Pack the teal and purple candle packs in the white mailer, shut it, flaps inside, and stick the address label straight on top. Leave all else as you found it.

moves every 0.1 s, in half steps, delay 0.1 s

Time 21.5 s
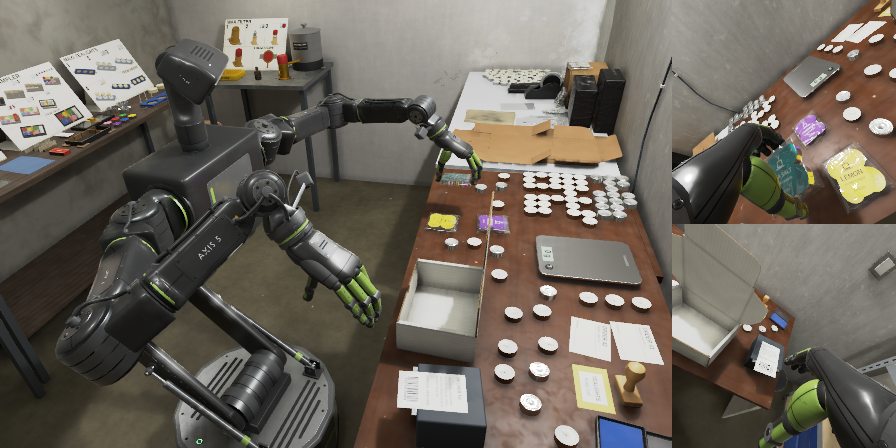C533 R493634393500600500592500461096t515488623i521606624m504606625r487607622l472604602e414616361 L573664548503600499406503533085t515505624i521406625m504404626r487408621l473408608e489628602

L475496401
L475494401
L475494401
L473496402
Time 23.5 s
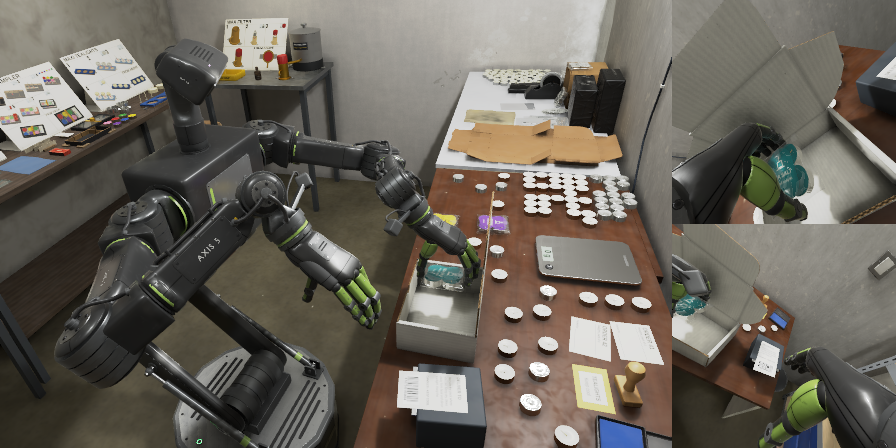C533 R493634392500600500592500461096t515488623i521606624m504606625r487607622l472604602e414617361 L546668443503600500405503532085t514506624i521407625m504405626r487409621l473408608e517637526

L495574489
L498570501
L500558504
L499544503
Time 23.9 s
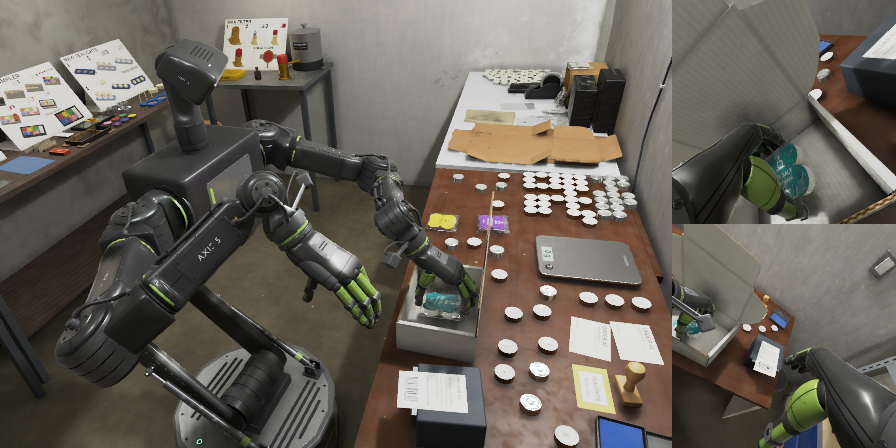C533 R493634393500600500592500461096t515488623i521606624m504606625r487607622l472604602e414617361 L546683441503600499405503532085t515506624i521407625m504405626r487409621l473408608e515645526

L497532504t500491502i499507501
L499518503t500497500i500502500
Lt500501500i500499500m500499500r500499500l500499500
L499500503t500503500i500497500m500496500r500496500l500497499
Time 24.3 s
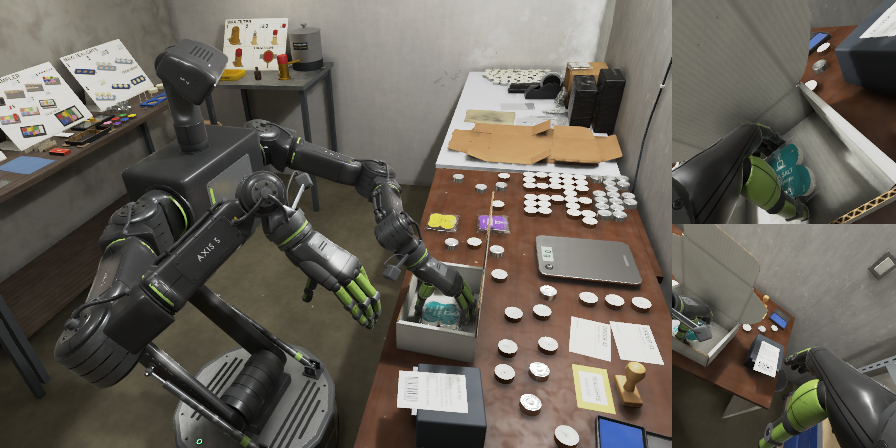C533 R493634393500600500592500461096t515488623i521606624m504606625r487607622l472604602e414617361 L546688441503600500405503532087t515507624i521406625m504405626r487409621l473408608e514648526

Lt500504499i500495500m500494500r500494500l500495498
Lt500503500i500492500m500494500r500490500l499490495
Lt499500500r500492500
Lt500499501r500494500
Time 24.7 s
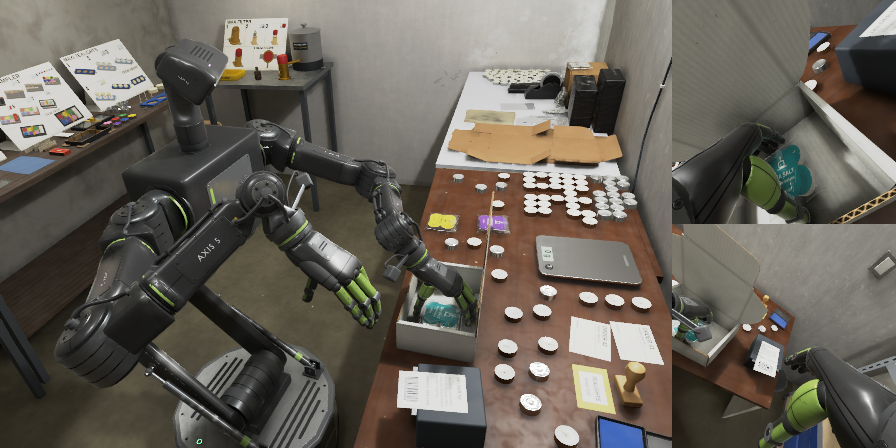C533 R493634393500600500592500461096t515488623i521606624m504606625r487607622l472604602e414617361 L546688441503600499405503532096t515511623i521397625m504398626r487399622l472402606e514648526

L499494503
L499474503m500499499
L499450503e509472496
L498430501e512460497
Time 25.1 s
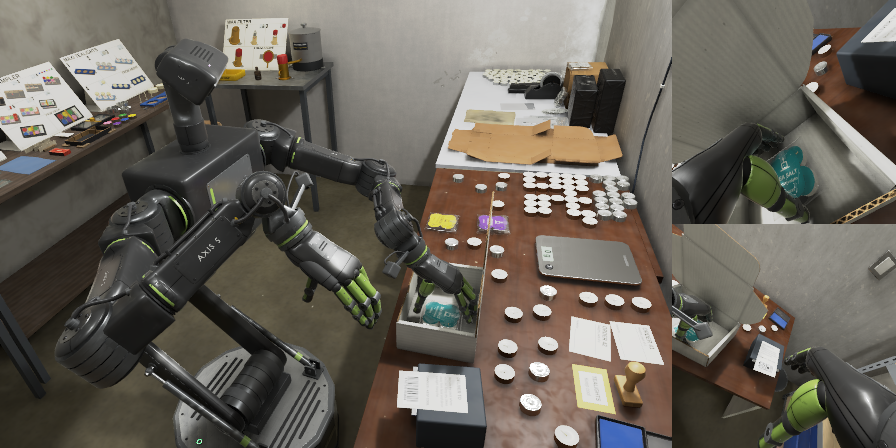C533 R493634393500600500592500461096t515488623i521606624m504606625r487607622l472604602e414617361 L546683441503600499405503532096t515509624i521397625m504397625r487397622l472402605e515645526

L499420503t500503499i500497499m500496500r500496500l499494497
L502416513
L504424527
L509448556500498500500l500498499
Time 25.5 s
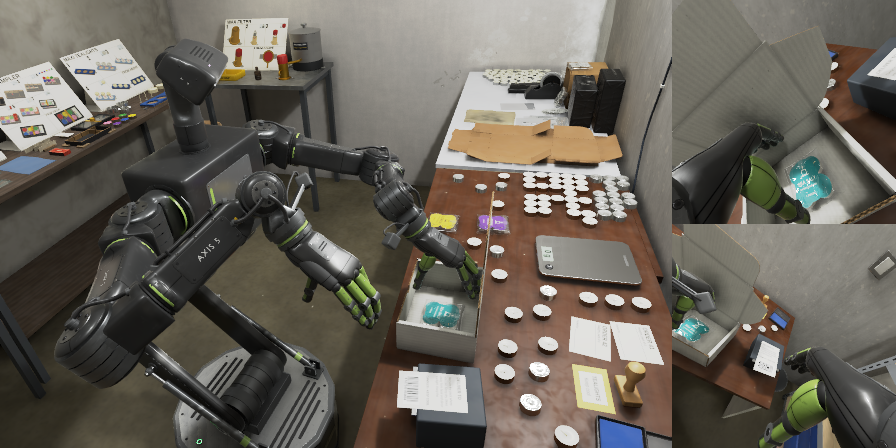C533 R493634393500600500592500461096t515488623i521606624m504606625r487607622l472604602e414617361 L546666444503600499405503532096t515512623i521395624m504394625r487393621l471396603e518637527

L514472584
L517488600501496502500
L515498601e498498592
L518500598500498500500
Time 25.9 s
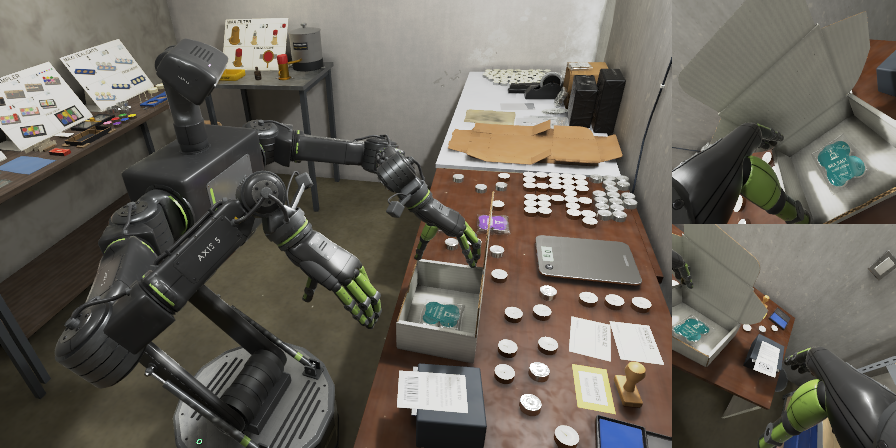C533 R493634393500600500592500461096t515488623i521606624m504606625r487607622l472604602e414617361 L550662463503600499405503530096t515512623i521395624m504394625r487393621l472396602e518636545

L521498599500498500500
L527500598501496502500
L534500595
L543500590500498500500
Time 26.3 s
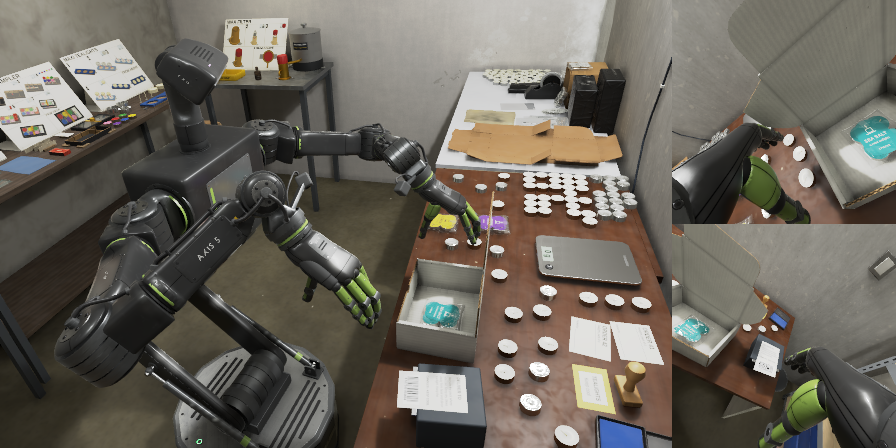C533 R493634393500600500592500461096t515488623i521606624m504606625r487607622l472604602e414617361 L557663485503600499404503528096t515512623i521395624m504394625r487393621l472396602e515637564

L550500587500496500500
L558502583
L562502579500498500500e480490543
L567500575500496500500e486488531
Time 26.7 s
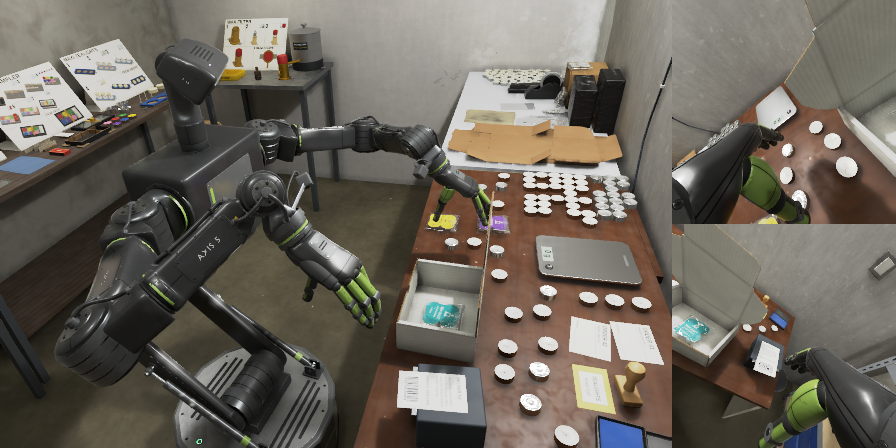C533 R493634393500600500592500461096t515488623i521606624m504606625r487607622l472604602e414617361 L569663503502600499404502526096t515512623i521395624m504394625r487393621l472396602e510635576

L570500573
L569500571
L569500569499496498500
L569502569
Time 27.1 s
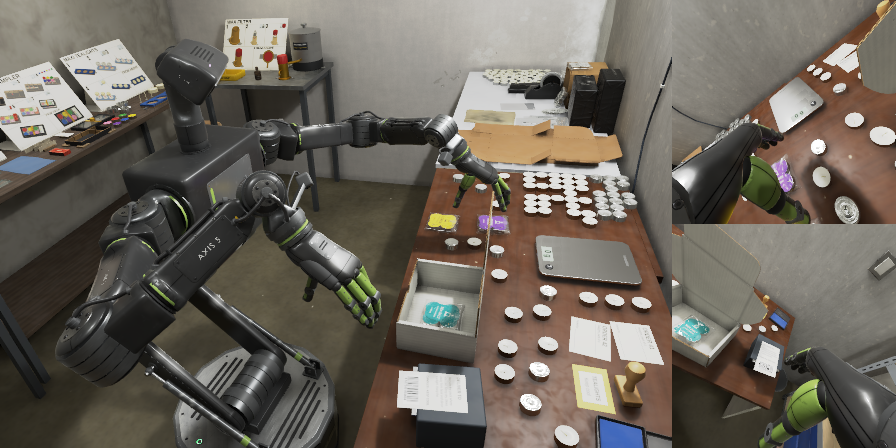C533 R493634393500600500592500461096t515488623i521606624m504606625r487607622l472604602e414617361 L585664519502600499403502524096t515512623i521395624m504394625r487393621l472396602e509634579

L564500565
L548498550501498497500
R497498499 L532498535
L515498517
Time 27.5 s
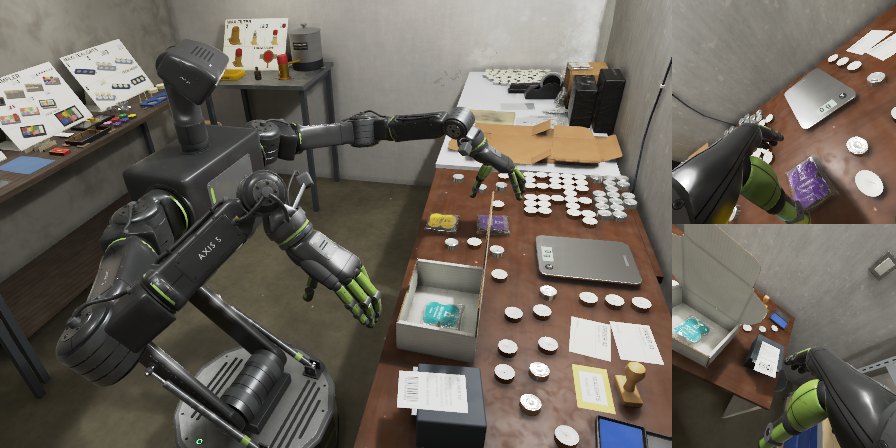C533 R493634393500600500592500461096t515488623i521606624m504606625r487607622l472604602e414617361 L597665530502600500403502523096t515512623i521395624m504394625r487393621l472396602e510634577

L504498505
hold
L497498499500498500500
hold
hold
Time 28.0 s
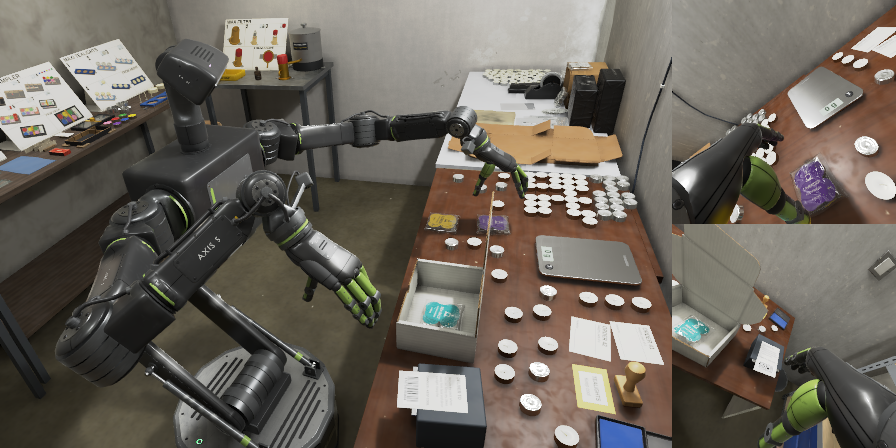C533 R493634393500600500592500461096t515488623i521606624m504606625r487607622l472604602e414617361 L598665531503600499402503522096t515512623i521395624m504394625r487393621l472396602e510634577

L497516499
L496536500
L494554501
L496562500e492518506
